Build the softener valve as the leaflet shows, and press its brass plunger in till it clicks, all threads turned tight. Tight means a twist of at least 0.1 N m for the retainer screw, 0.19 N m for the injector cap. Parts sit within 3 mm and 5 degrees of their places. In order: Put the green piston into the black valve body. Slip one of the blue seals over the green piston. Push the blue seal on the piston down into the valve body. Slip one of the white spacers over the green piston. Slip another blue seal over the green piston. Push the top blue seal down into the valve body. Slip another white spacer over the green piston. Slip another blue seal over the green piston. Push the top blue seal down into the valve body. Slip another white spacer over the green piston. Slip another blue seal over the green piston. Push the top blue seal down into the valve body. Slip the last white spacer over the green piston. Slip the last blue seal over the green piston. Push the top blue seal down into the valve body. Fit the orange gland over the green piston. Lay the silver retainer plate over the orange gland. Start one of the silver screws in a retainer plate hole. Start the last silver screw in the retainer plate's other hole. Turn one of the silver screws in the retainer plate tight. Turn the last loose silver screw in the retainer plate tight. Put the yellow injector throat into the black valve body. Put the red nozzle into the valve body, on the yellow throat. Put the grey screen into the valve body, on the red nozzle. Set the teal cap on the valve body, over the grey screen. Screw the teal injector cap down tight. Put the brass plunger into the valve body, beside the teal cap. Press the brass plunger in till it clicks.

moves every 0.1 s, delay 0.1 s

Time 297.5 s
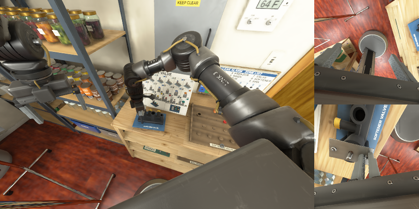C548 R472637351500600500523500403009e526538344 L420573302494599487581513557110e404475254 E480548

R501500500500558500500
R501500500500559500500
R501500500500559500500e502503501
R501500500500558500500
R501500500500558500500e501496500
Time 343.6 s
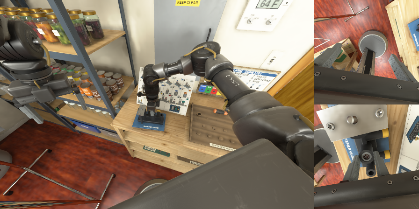C548 R492643358500600500515500599032e546547350 L420573302493599487581513557110e404475254 E480548

R500495499
R500487500
R501479500
R509477498500497500500
R524480496500491500500
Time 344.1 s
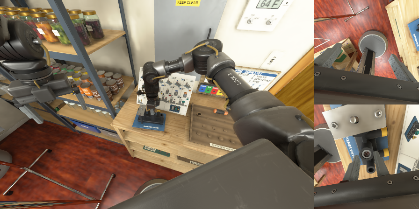C548 R492639357500600500515500599032e547544350 L420573302493599487581513557110e404475254 E480548

R537489495500485500500
R545496495500482500500e540489499
R548501494500481500500
R549503494500481499500
R548504494500481499523
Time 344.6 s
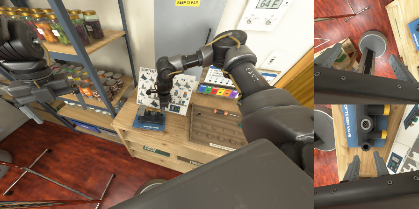C548 R511633355500600501489499599032e565538350 L420573302493599487581513557110e404475254 E480548

R548504494500480500500
R548504495499480500500
R549505495499481499500
R549505496500481499500e543500485
R549506496500480500500e543501482
